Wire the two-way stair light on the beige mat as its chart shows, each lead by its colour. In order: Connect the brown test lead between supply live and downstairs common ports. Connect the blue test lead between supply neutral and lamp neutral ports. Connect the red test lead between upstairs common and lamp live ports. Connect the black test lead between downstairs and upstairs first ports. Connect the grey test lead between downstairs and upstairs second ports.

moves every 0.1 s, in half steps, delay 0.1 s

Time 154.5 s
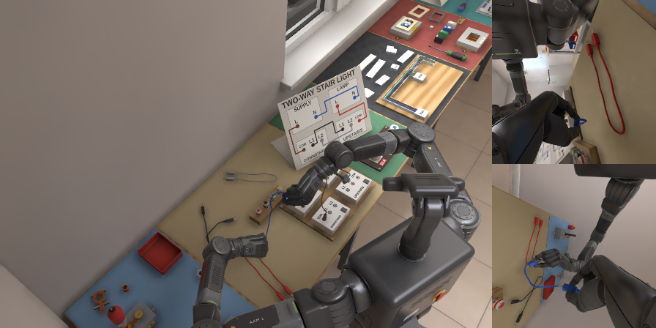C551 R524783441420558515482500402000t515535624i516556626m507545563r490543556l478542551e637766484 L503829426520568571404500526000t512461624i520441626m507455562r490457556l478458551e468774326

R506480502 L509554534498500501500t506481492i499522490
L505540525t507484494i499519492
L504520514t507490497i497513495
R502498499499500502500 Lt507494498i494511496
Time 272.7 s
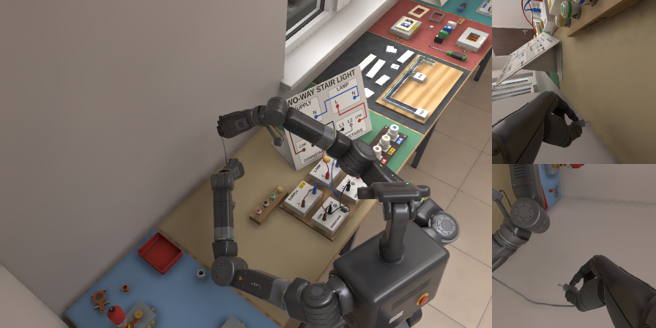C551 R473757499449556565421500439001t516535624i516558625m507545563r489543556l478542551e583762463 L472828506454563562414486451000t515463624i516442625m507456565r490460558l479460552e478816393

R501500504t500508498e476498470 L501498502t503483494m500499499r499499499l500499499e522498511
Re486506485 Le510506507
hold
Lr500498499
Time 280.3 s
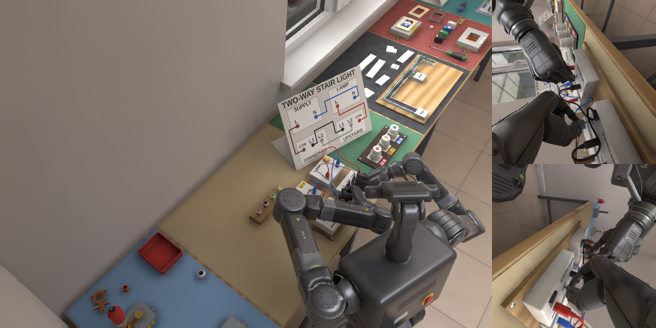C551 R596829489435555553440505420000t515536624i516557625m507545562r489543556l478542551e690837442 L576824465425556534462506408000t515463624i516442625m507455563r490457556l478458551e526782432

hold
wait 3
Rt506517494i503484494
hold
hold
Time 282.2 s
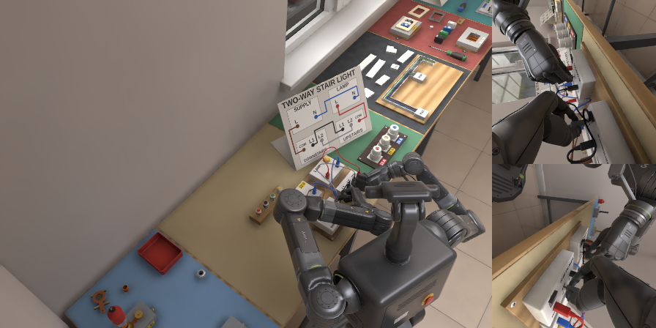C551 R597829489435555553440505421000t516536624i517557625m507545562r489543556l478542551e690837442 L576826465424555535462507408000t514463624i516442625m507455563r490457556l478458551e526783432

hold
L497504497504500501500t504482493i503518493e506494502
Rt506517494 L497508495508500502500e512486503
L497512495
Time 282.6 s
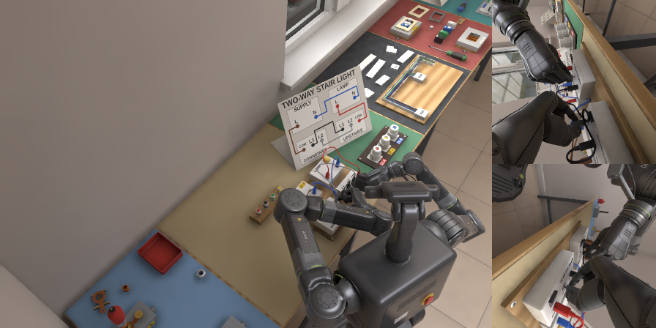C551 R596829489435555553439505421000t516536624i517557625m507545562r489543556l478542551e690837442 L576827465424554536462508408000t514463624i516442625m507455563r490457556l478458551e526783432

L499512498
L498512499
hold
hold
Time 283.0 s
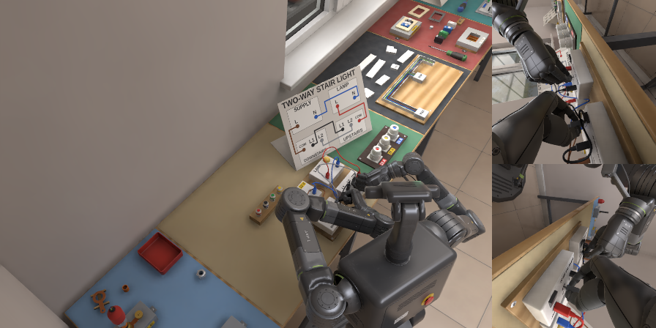C551 R597829489435555553439505421000t516536624i517557625m507545562r489543556l478542551e690837442 L576828465424553538462510408000t513462624i516441625m507455563r490457556l478458551e528782432

hold
R493500502484500483500t504509497i501492497 L494500500489502480500t503492497i502510497e465532490
R491496503470500466500t500499500i500499500 L491496502478502460500t501500500i500501500e427562478
R488490505463502456500i500501500 L486492504472502446500t500501500i500499500e415566469
R490486505462502453500t500499500i500502500 L486490504470502445500t500501500i500498500e420534468
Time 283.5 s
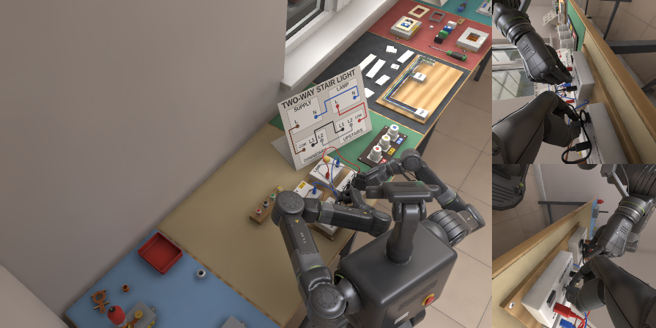C551 R596829489441565548440504420002t516535624i516557625m507545562r489543556l478542551e690832449 L576828465431563535462509408000t513463624i516440626m507455563r490457556l478458551e522787430

R492480506462502453500t500499500i500503500 L487484502472504446500t501502500i500498500e424506467
R493476504461502455500t500498500i500503500 L489478501472504446500t500502500i499497500e427508466
R491474503463502456500t500497500i500503500 L489476501472504446500t501506500i499496500m500502503r500501504l500501503e434524462
R489470503463500456500i499503500m500500502r500499502l500499501e426458568 L489476503472502446500t501505500i499497499m500501504
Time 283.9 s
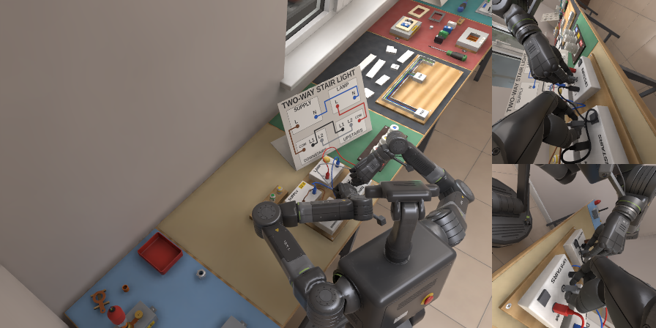C551 R596827490466590528440502420005t516533624i516560625m507545562r489543556l478542551e681821467 L575827465459589521463504407004t513465624i515438626m507455563r490457556l478458551e507792424

R491468503463500456500t499498500m500498507r500500504l501498505e434442562 L489474503472502446500t502504500i500499499m500501507r500502508l501502506
R493468504465502456500i499502500m500499508r500499504l500499503e444436554 L489474503476502449500m500500504l500501504
R495476503477502470500m500500505r501497505l501499506e466454532 L494480500485502466500r500500504l500500503
Rm500500502r501497504l500499504 Lm499500502r500500502l500500502
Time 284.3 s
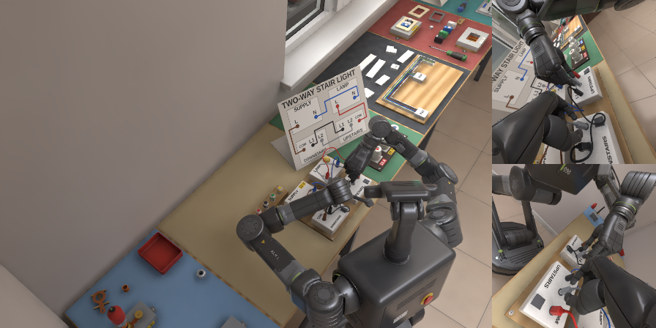C551 R595822490494600504440500420009t515530624i516564625m507543568r490542560l478540555e668811479 L574822465493600503462501407009t514470624i515435625m507456569r490459563l478460556e497799417

Rm499500502r500499504 L501496496499500498500r500500502
Rr500501503
Rm500500502r500500502l501500501 Lm500500502r500501501l501500501
Rm500500502r500500502 Lm500500502
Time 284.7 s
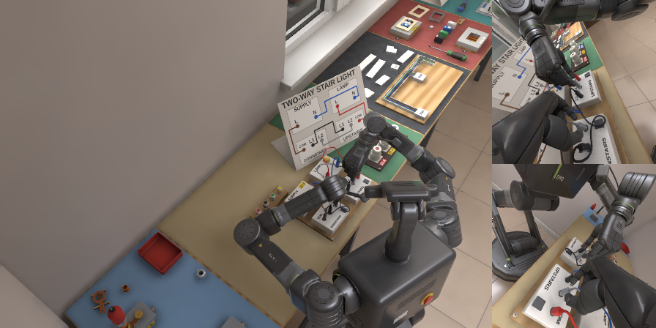C551 R595821490500600500439500421009t515530624i515564625m506544571r490540565l478539558e666809481 L574821465500600500462500407009t515470624i515435625m506456571r490459566l478460558e495800415

Rt500503500i500498500m500500503r500500501 Lt500498500i500502500m500500503l501501501
R498498499t500505500i500496500 L498498499t500496500i500503500
Rt500505500e506490502 Lm500500502
R498500501t500505500i500496500 Lt500496500i500503500
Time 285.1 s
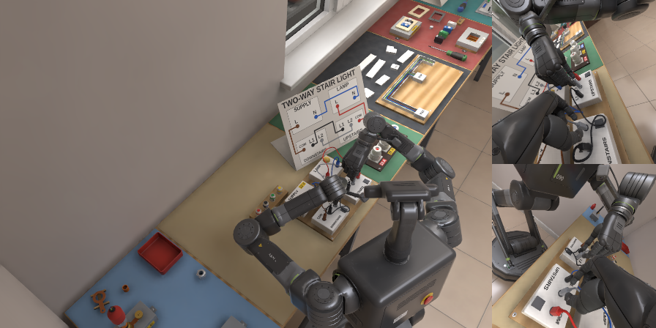C551 R595821490500600500439500421007t515532624i516563625m506543574r490540566l479539559e666809481 L574822465500600500462500407007t515469624i515436625m506457573r490460566l479461559e495800415

Rt500504500i501496500e510484503 Lt500497500i500503500
Rt500504500i501496500 L501500498t500497500i500503500
Rt499505500i500496500e512484501 Lt500497500i500504500
R501498496t500505500i500496500 Lt500497500i500504500
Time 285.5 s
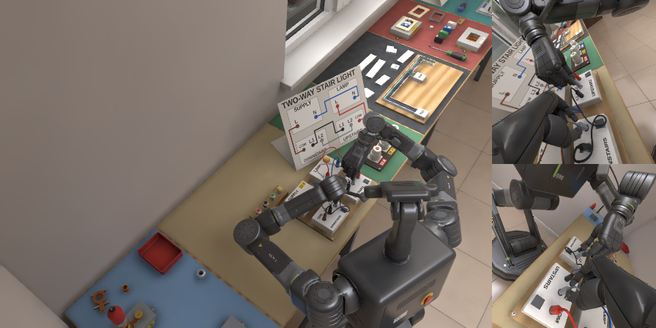C551 R595821491500600500439500421000t515537625i516558625m506544574r490540566l479539559e667806481 L574822466500600500462500407001t515465624i516440625m506457574r490460566l479461559e495800415

Rt500500499e510486501 Lt500496500i500504500
Rt501506498i501494498m500500499r500500499 Li500504500
Rt501509497i502492497m500500497r500500497l500500498 L499500498i500499500
R499500498 Lt501496499i501505499m500500499
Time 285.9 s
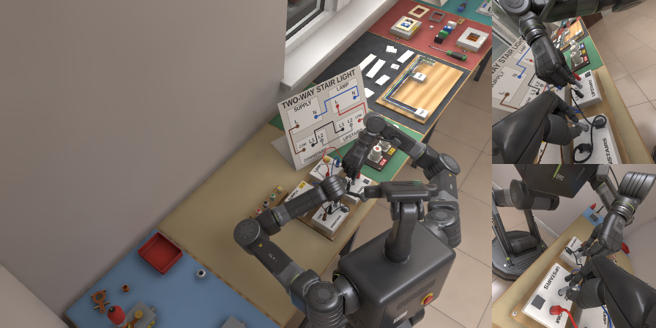C551 R595821491500600500439500421000t515538624i516556626m506544574r490540566l479539559e669804482 L574822466500600500462500407000t515462624i516443626m506457574r490460566l479461559e495800415

Rm500500497r500500497l500500497 Lt500493498i501508498m500500497r500500497l500500498
R499504498m500500497r500500497 L499504498i501508498
R501508498i500492498m500500497r500500497l500500498 L499508498m500500497r500500497l501500497
R501512498t500509498m500500497r500500497l500501498 L499514498t501492497i502508497m500500497r500500497
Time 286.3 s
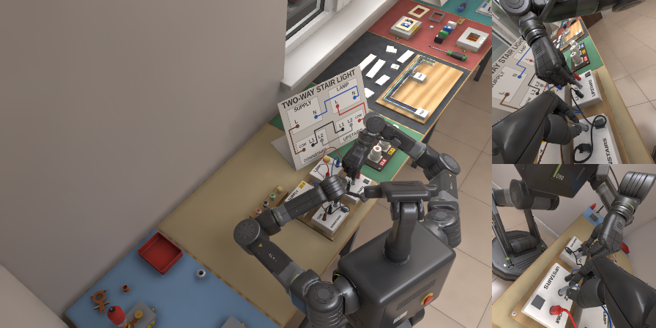C551 R595821491500600500439500421000t515540624i517556625m506544570r490540562l479539556e669804481 L574822466500600500462500407000t515461624i516444626m506457572r490460564l479461558e495800415

R501518498m500500497l501501498 L499518498i501508497m500500497r500500497l501499497
R500522500m500500497r500501498l501501498 L499520498t501492498m500500497r500500497
R500524500 L499524498m500500497r500500497l500500498
R500530500 L499522498m500500497r500499498l500499498
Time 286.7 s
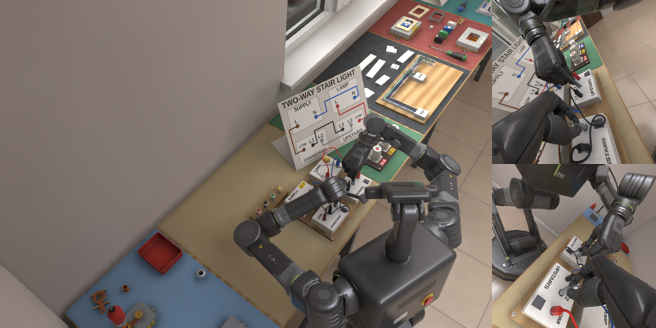C551 R595822490499600500439500421000t513540625i516556626m506544567r491540560l479540554e669804481 L574823466500600501462501407000t515461624i516445625m506456569r490460561l479460555e495801415

R501532498i502491497m500501498r499501499l500501499 L499526498
Lm500499498
R498524499 Lr499499499l500499499
hold
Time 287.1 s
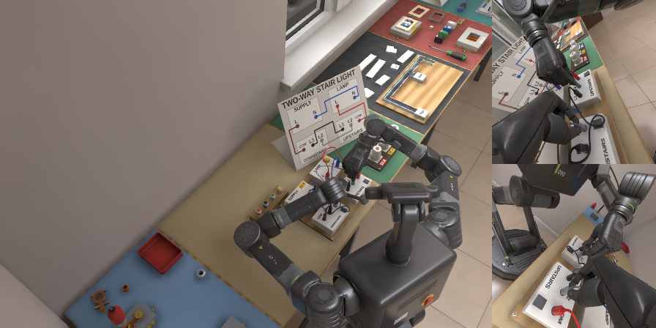C551 R595824490499600501439500421000t512539625i517555626m506545564r490541558l479542553e670805481 L575824466500600502462502407000t514461624i516445625m506456565r490460559l479459553e495802415

hold
R500522500 L496522499r500499499
R500512500 L496514499
R500502500 L496504499
R498496499 L498498499
R499494498 L498494499
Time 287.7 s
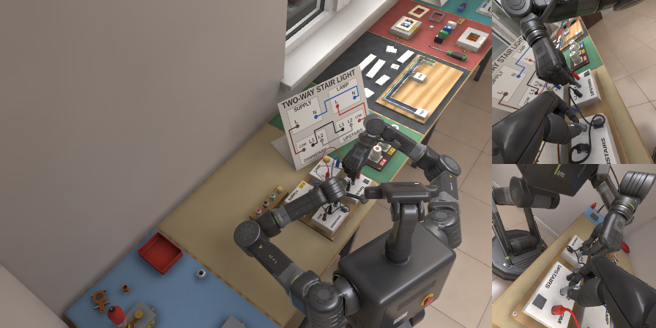C551 R595823491500600500439500421000t513540625i517556626m506545564r490541558l479542553e669805481 L574823466500600501462501407000t515461625i516445625m506455565r490458557l479459552e495802415

R499494496
R499494496
L497496495500500500500
hold
hold
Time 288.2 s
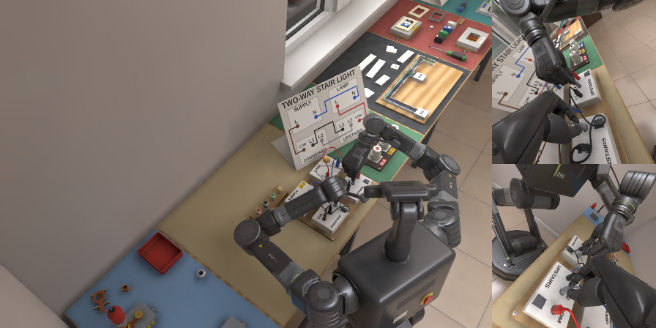C551 R595823491500600500439500421000t513539625i517556626m506545564r490541558l479542553e669805481 L574823466500600500462500407000t515461625i516445625m506455565r490458557l479459552e495801415

hold
hold
R499494496
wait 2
Rt502508497i500493498m500499501r500501500 Lt500493497i501506498l500500501
Rt502501499i499499499m500500502r500500502l501499502 Lt500500499i500500499m500500502r500500503l500500502
Rt502493499i499506499m500499504r500499504l500499503 Lt500507500i499494500m500502505r500501504l500501503
Rt502491500i499509500m500499508r500497505l501498506 Lt500509500i499492500m500501508r500501508l501502506
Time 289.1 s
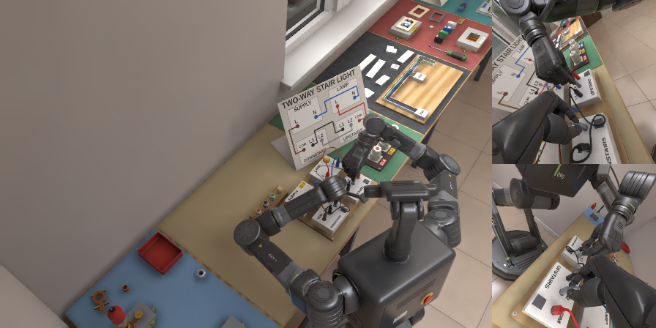C551 R595823491500600500439500421000t513539625i516556626m506544565r490542558l479541553e669805481 L574823466500600500462500407000t515462624i516444625m506455565r490458558l478459553e495801415

Rt502490499i499510500m500499507l500498505 Lt500509500i499492500r500501506
Rt500494500i499505500m500500505r500499503 Lt500505500i499495500m500500505
Rt500498500m500500502 Li500498500m500500502l500500502
Rm500500501 L501500498
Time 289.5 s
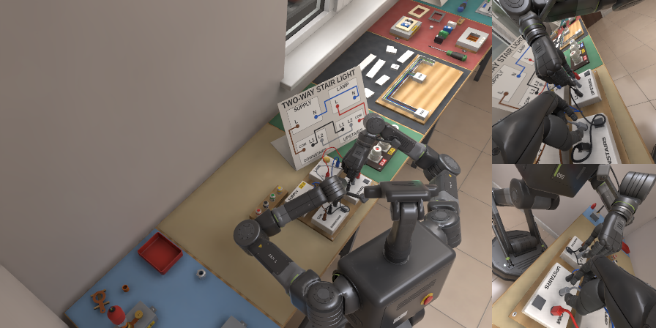C551 R595822490500600500439500421010t515529624i515565625m506543573r490539564l479539559e669804481 L574823466500600500462500407009t515471624i515436625m506456573r490460565l479461559e495801415

R504488493r500501501 L506488493
R515468486r500501501 L518468489
R528442477503500503500r500501501 L527438479502504501500
R536422469507500511500 L531410465503508503500
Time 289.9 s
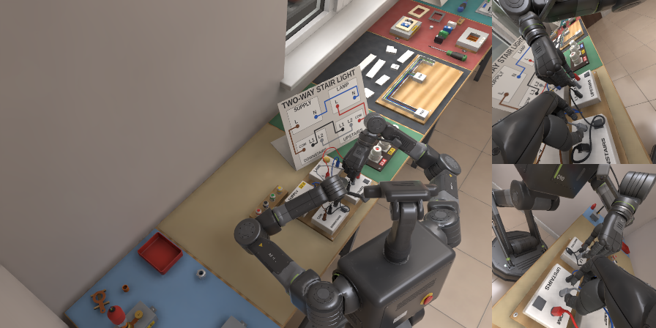C551 R596820490500600500439500421010t515529625i515564625m506543574r490540565l479539559e670804481 L575821465500600500462500407010t515471625i515436625m507456574r490460566l479461560e496800416

R540408464513500519500 L520392454504514507500e513420520
R538402463519500527500 L500390444509524513500e489392501
R534400464526500533500 L479394437512532516500e470398483
R529404467528500538500 L461404434511536518500e456406466
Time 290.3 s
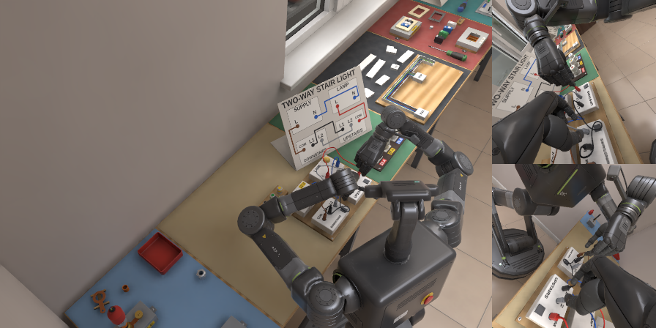C551 R603804484489599508439500421010t515529625i515564625m506543574r490540566l479539559e679797478 L579802458495600504454501411010t515471625i515436625m507456574r490460566l479461560e498785420

R523406471530500538500e563466462 L451410433511536518500e452418457
R520410475528500538500 L444412435511536518500e451432448
R517416478526500533500 L447420440510530515500
R512430481518498524500 L455438449505522510500
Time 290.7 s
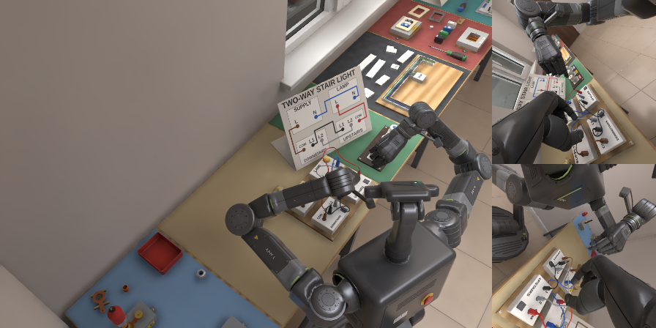C551 R607786480465590527439500421010t515529625i515564625m506543574r490540566l479539559e691791472 L570784446485598514434501425010t515471625i515436625m507456574r490460566l479461560e489769412

R508450488510498515500 L468460466503512505500
R502474494504500507500
hold
L498498499499500502500
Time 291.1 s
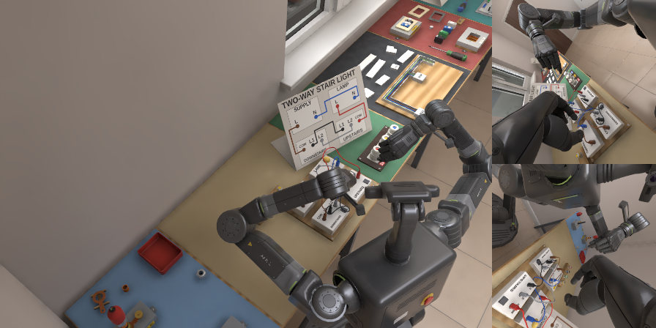C551 R609775477454582535439500420010t515529625i515564625m506543574r490540566l479539559e694788469 L564775439483597520426500432010t515471625i515436625m507456574r490460566l479461560e485765406

L499498498
L499498498500500500500
hold
hold
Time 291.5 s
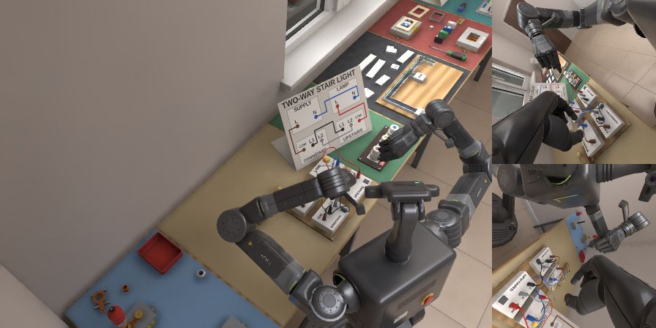C551 R609775477454582535439500421010t515529625i515564625m506543574r490540566l479539559e694788469 L564775439482596519426500432010t515471625i515436625m507456574r490460566l479461560e485764406

R498500499
hold
hold
hold
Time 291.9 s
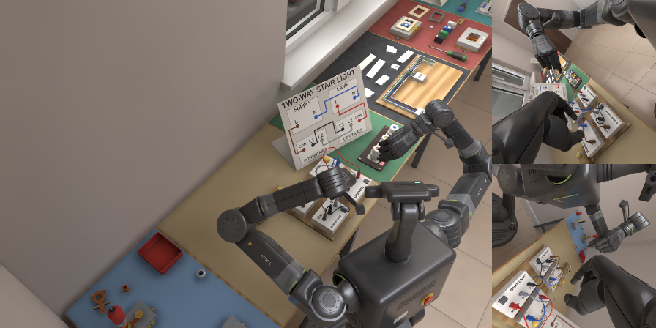C551 R609775478454582535439500421010t515529625i515564625m506543574r490540566l479539559e694788469 L564775439482597519426500432010t515471625i515436625m507456574r490460566l479461560e485765406

hold
hold
hold
hold
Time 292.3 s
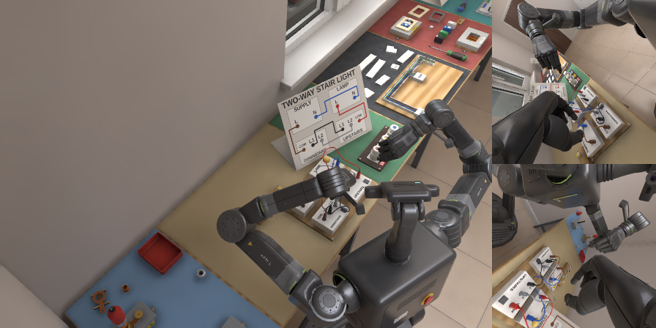C551 R608775478454582535439500421010t515529625i515564625m506543574r490540566l479539559e694788469 L564776439482597519426500432010t515471625i515436625m507456574r490460566l479461560e485765406

hold
hold
hold
hold
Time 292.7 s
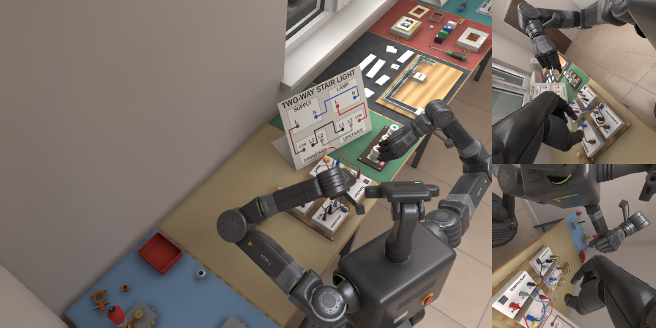C551 R608776478454582535439500421010t515529625i515564625m506543574r490540566l479539559e694788469 L564776439482597519426500432010t515471625i515436625m507456574r490460566l479461560e485765406

done
